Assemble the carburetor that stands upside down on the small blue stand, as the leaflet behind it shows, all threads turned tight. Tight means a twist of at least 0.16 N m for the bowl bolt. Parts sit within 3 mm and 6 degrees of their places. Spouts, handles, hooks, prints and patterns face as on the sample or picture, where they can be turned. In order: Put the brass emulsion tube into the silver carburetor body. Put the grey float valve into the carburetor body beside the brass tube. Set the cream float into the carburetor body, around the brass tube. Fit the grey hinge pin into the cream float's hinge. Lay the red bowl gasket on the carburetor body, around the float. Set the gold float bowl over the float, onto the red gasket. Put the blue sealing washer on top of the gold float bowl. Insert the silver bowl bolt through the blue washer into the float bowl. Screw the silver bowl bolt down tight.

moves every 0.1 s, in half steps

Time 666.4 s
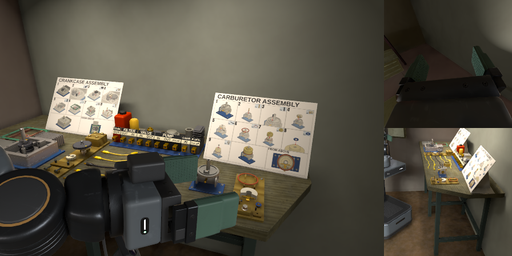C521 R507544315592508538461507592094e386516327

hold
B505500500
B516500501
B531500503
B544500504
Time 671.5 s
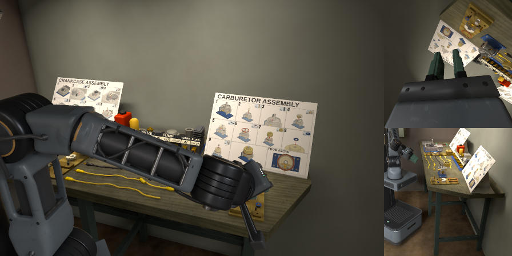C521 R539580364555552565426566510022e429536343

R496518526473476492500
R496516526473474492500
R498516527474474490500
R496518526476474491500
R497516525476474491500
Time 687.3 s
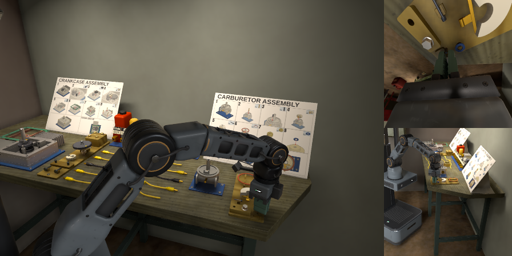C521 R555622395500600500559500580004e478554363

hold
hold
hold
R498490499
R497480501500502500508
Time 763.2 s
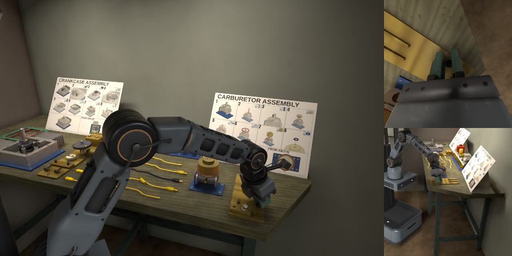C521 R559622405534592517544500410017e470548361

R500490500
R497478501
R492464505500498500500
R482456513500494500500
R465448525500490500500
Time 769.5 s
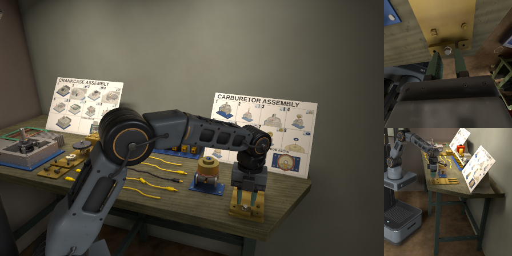C521 R543615396500600500596500473027e468547360

R501522503
R499526502500502500500
R500524500
R500516500
hold
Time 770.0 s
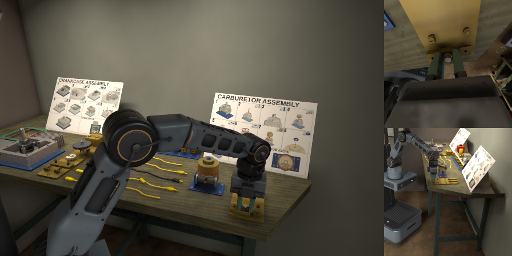C521 R543621396500600499596500472022e470548361

R500502500
R500500500500500500478
hold
hold
hold
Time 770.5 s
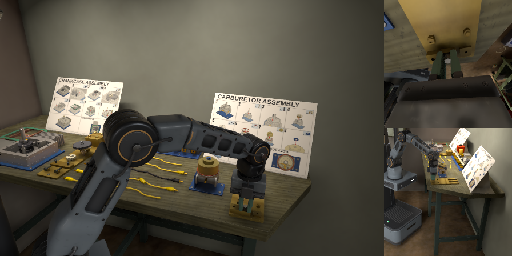C521 R543621396500600499596500472013e470548361

hold
hold
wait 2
R500488500
R500476500
R497468503500498500500
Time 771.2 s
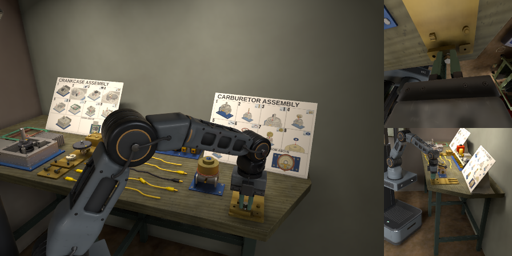C521 R543618396500600499596500472012e469547361

R493464508500494500500
R487464517500484500500
R483468523500474500500
R478468530500468500500
R472464534500464500500
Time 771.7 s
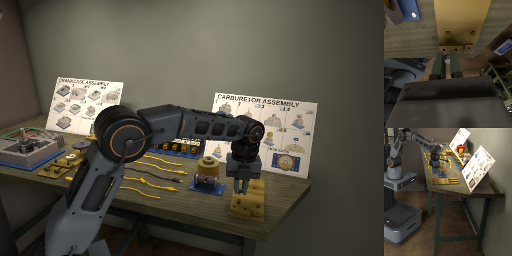C521 R538609403500600499600500493012e466546362

R471464536500464500500
R471466536500462500500
R471466538500462500500
R470466540500462500500
R470470540499462502500
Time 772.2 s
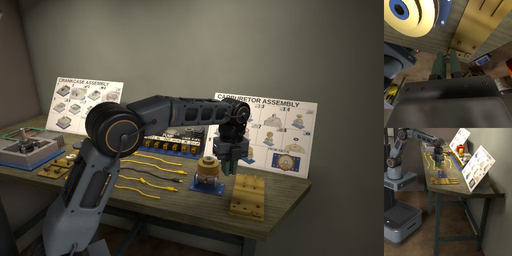C521 R530599413500600499596500529012e462544364

R469472537499464502500
R468472539502464501500
R467472541502462501500
R467476541500462500500
R469480542500464500500
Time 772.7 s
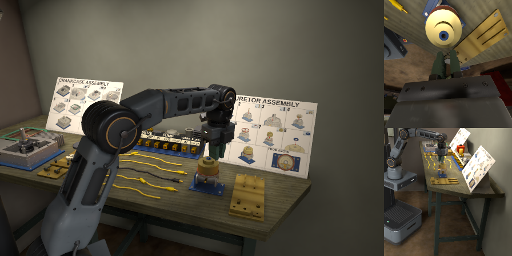C521 R522592424500600499580501560012e459544367

R471488538500468500500
R475498533500472500500
R484506520500480500500
R493510508500488500500
R499508502
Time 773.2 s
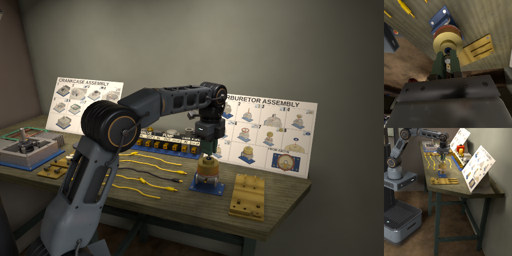C521 R517592430500600499566501575012e458545370

hold
R500500500
hold
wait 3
R500506500
R500512500502500501500
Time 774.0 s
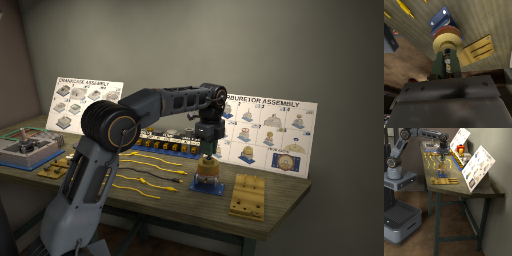C521 R517594430500600499566501575012e458545370

R500514500
R500510500
R500508500
R500508500
hold
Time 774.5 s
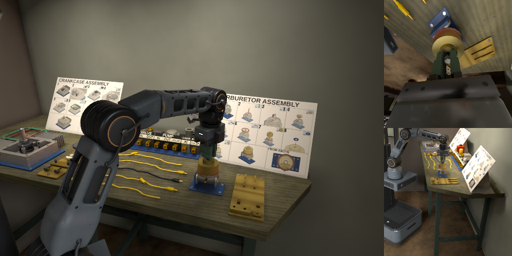C521 R517596430500600499566501575012e458545370

R500502500
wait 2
R500502500500544500500
R500502500500590500500
R500502500500608500500
R500502500500608500500
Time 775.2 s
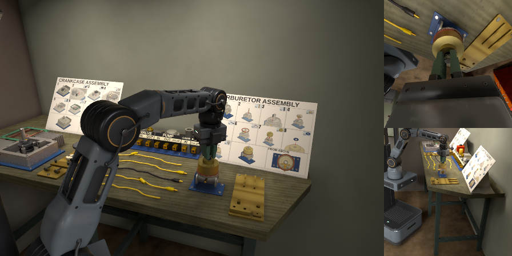C521 R517596430500600500595500531012e458545370

R500502500500608500500
R500502500499608502500
R500502500499610502500
R500502500500610500500
R500502500500608500500
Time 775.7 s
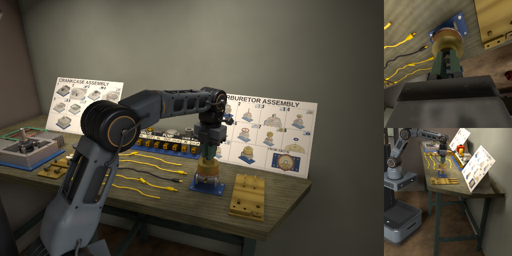C521 R517596430500600500576500435012e458545370

R498502499499608502500
R498500499499608502500
R498500499499608502500
R498500499499608502500
R498500499499608502500
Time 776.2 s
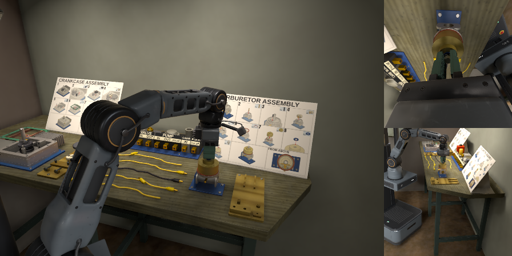C521 R517596430500600499494499400012e458545370

R499500502499608502500
R499500502499608502500
R499500502500608500500
R499500502500608500500
R499500502502608501500
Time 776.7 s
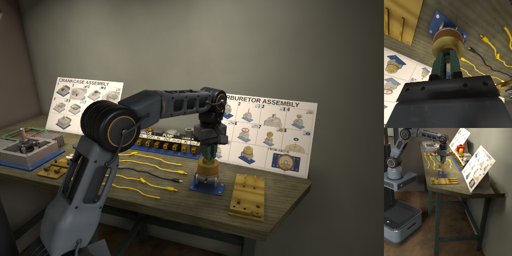C521 R517596430500600499408500462012e458545370

R499500502500608500500
R499500502500608500500
R499500502502600501510
R499500502500562500508
R499500502500522500500
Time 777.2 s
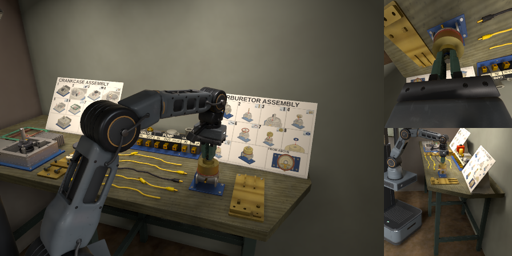C521 R517596430500600499412501547015e458545370

hold
R501500498502492501500
R501500498500456500500
R500500500500416500500
R500500500500396500500
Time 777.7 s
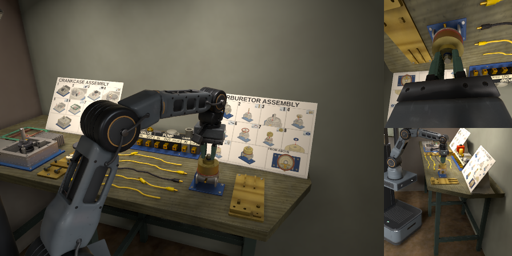C521 R517596430500600499404500527020e458545370

R502500501500394500500
R500500500500394500500
R500500500500394500500
R500498500502394501500
R500498500502392501500
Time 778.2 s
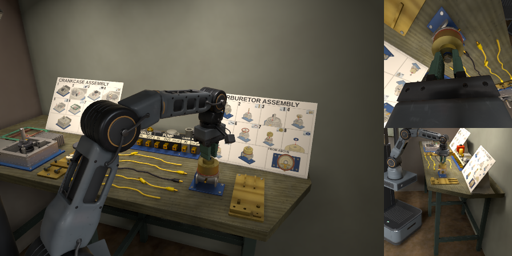C521 R517596430500600499432499426020e458545370

R500500500500392500500
R500500500500394500500
R500500500500394500500
R501500498500394500500
R500500500501394498500
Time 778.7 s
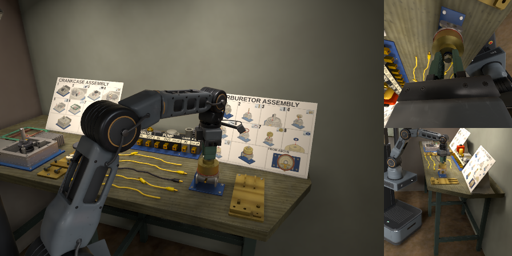C521 R517596430499600499527499404020e458545370

R500500500500394500500
R500500500500394500500
R502500501500394500500
R500500500500394500500
R500500500500392500500
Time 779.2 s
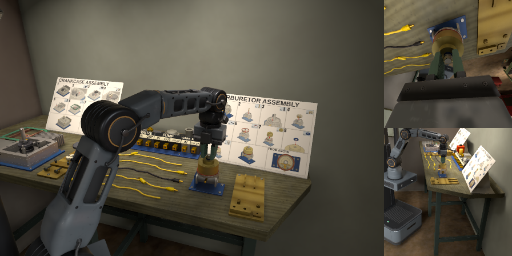C521 R517596430500600499592500461020e458545370

R500500500500394500500
R500500500500394500500
R500500500502394501500
R500500500502394501500
R500500500501394498500
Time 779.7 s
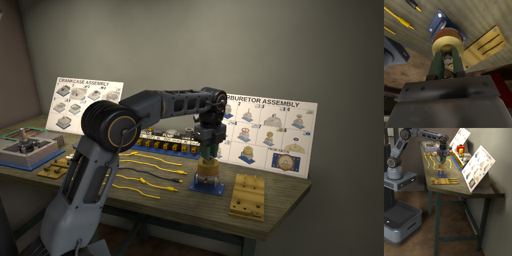C521 R517596430499600500582501557020e458545370

R500500500501392498500
R500500500500392500500
R501500498500402500500
R500500500500438500500
R500498500500478500500
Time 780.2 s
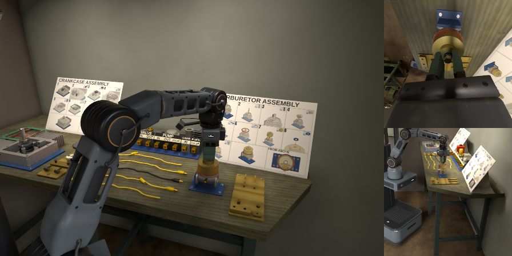C521 R517596430500600499499501600020e458545370

hold
R500500500500500500480
hold
hold
hold
hold
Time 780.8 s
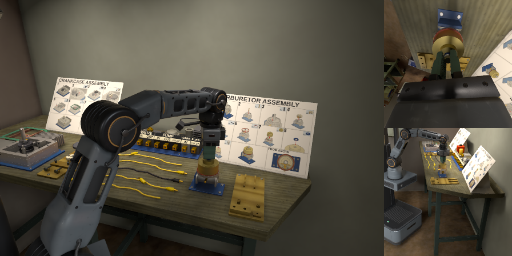C521 R517596430500600499497501600013e458545370

hold
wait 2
R500500500500546500500
R500500500500590500500
R500500500500606500500
R500500500500606500500
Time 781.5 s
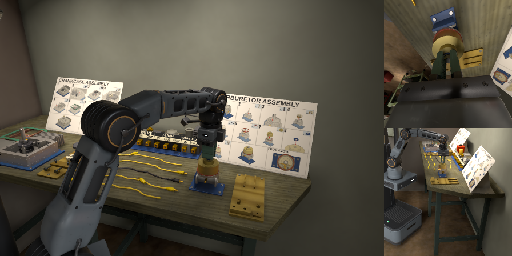C521 R517596430500600499539501592012e458545370

R500500500500606500500
R500500500500608500500
R500500500500608500500
R500500500500606500500
R500500500499606502500
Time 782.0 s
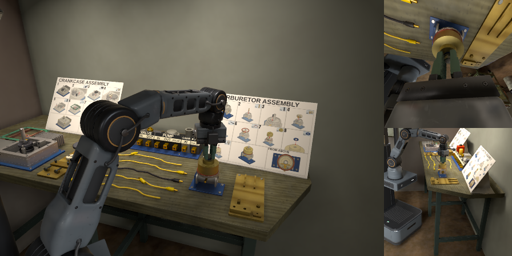C521 R517596430500600500600500505012e458545370

R500500500499606502500
R500500500500606500500
R500500500500606500500
R500500500499608502500
R500500500499608502500
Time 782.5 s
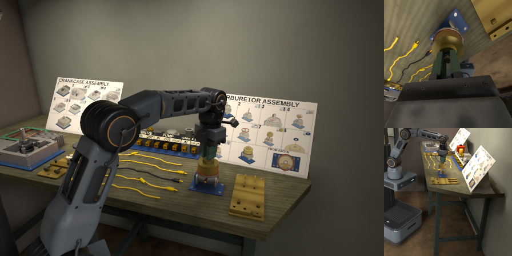C521 R517596430500600499558499418012e458545370

R500500500499606502500
R500500500499606502500
R500500500499606502500
R500500500499606502500
R500500500499606502500
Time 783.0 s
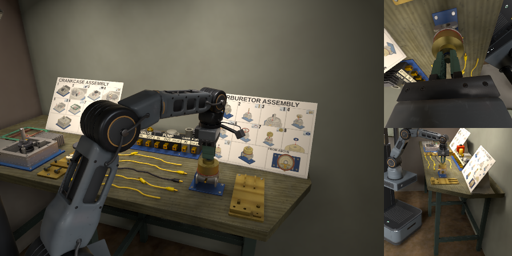C521 R517596430500600499462499407012e458545370

R500500500499608502500
R500500500499606502500
R500500500500606500500
R500500500500608500500
R500500500501608503500
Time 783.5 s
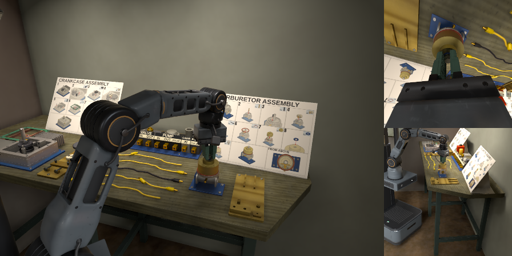C521 R517597430500600499401500483012e458545370

R500500500502606501500
R500500500500600500510
R500500500500562500508
R500500500502522501500
hold
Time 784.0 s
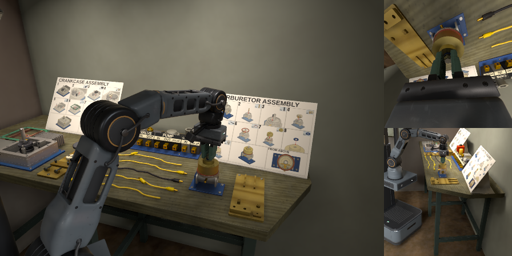C521 R517597430500600500413500549020e458545370

hold
hold
R500500500498492499500
R500500500500454500500
R499500502500416500500
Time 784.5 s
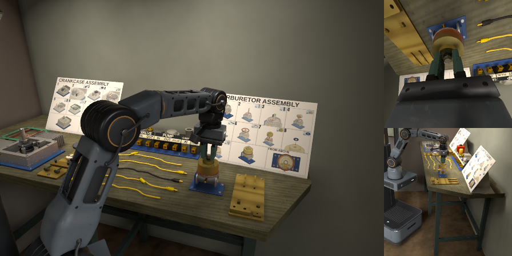C521 R517597430500600500404500527020e458545370

R500500500500398500500
R500500500500394500500
R500500500500394500500
R500500500500394500500
R500500500500394500500
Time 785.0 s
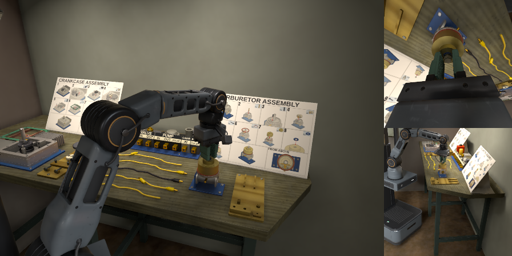C521 R517597430500600499425499434020e458545370

R500500500500394500500
R500498500502394501500
R500498500502394501500
R501500498500394500500
R500500500500394500500
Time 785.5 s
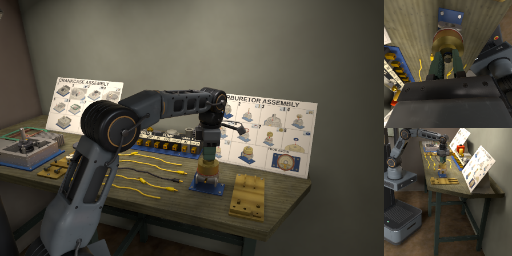C521 R517597430500600499516499401020e458545370

R500500500500394500500
R500500500501394498500
R500500500501394498500
R500500500500392500500
R500500500500394500500
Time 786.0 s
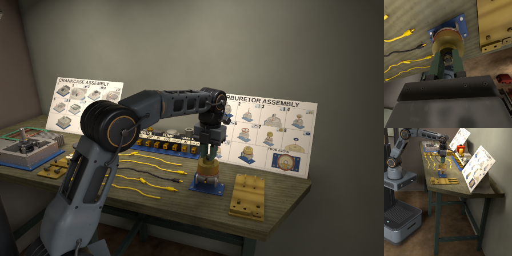C521 R517597430500600499592500461020e458545370

R500500500500394500500
R500500500500394500500
R500500500500394500500
R500500500500392500500
R500500500500392500500
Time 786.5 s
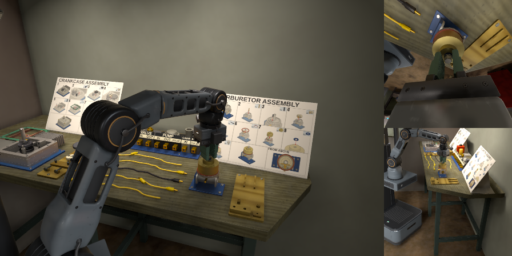C521 R517597430499600499582501557020e458545370

R500500500500394500500
R500500500500394500500
R500500500501394498500
R500500500502402501500
R500498500500440500500
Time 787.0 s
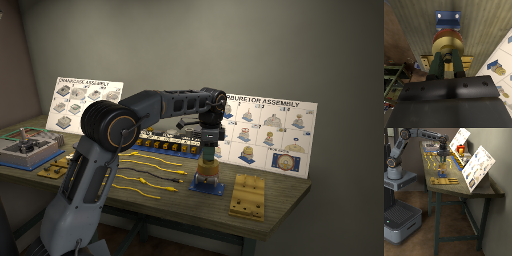C521 R517597430499600499503501600020e458545370

R503500499500480500500
R500500500
R500500500500500500480
hold
hold
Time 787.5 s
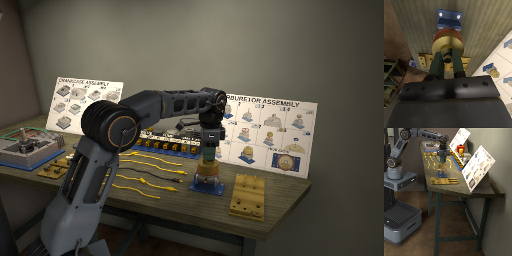C521 R517597430500600499499501600020e458545370

hold
hold
hold
hold
hold
R500500500500544500500
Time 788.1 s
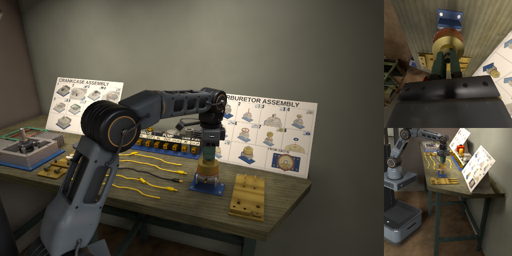C521 R517597430500600499503501600012e458545370

R500500500500590500500
R500500500500606500500
R500500500500604500500
R500500500500606500500
R500500500500608500500
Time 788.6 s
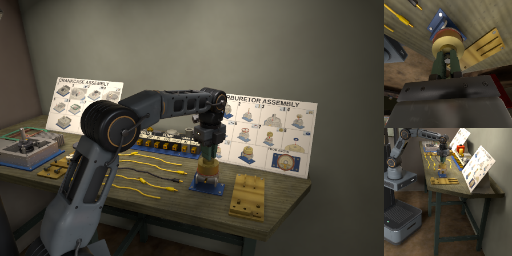C521 R517597430500600499585500552012e458545370

R500500500500606500500
R500500500500606500500
R500500500500608500500
R500500500499606502500
R500500500499606502500
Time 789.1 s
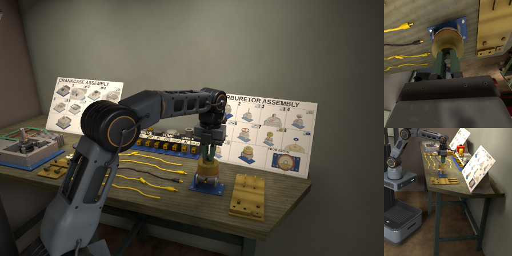C521 R517597430500600499590500456012e458545370

R500500500500606500500
R500500500500606500500
R500500500499608502500
R500500500499606502500
R500500500500606500500
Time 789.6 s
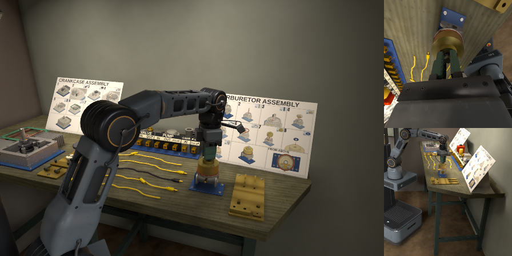C521 R517597430500600499511499401012e458545370

R500500500499606502500
R500500500499606502500
R500500500500606500500
R500500500500606500500
R500500500499606502500
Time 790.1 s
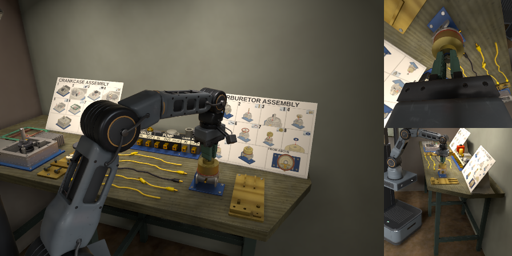C521 R517597430500600499422500437012e458545370

R500500500499608502500
R500500500500608500500
R500500500500606500500
R500500500500606500500
R500500500500600500510
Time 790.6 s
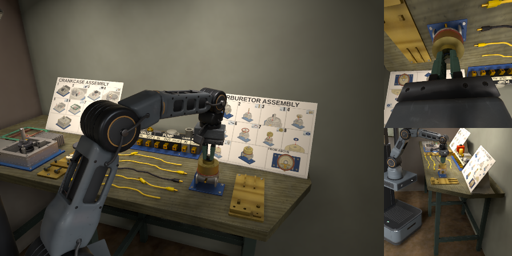C521 R517597430500600499405500532012e458545370

R500500500500560500508
R500500500500522500500
hold
R500500500500492500500
R500500500500454500500
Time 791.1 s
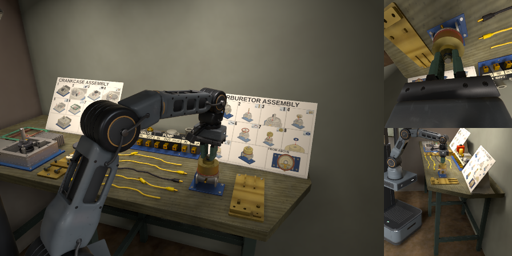C521 R517597430500600499409500542020e458545370

R500500500500414500500
R500500500500398500500
R500500500500394500500
R500500500500394500500
R500500500500394500500
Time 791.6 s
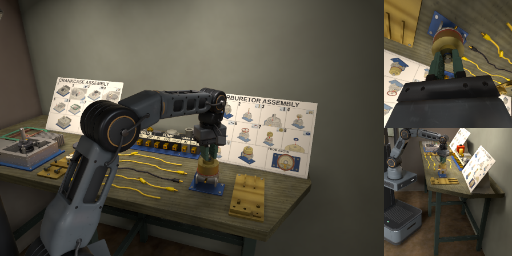C521 R517597430500600499414500450020e458545370

R500500500500394500500
R500500500500392500500
R500500500500392500500
R500500500500394500500
R500500500500396500500
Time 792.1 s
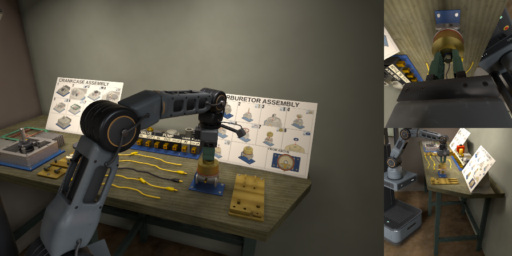C521 R517597430500600499487500401020e458545370

R500498500500394500500
R500498500500392500500
R500500500500392500500
R500502500500394500500
R500500500500394500500
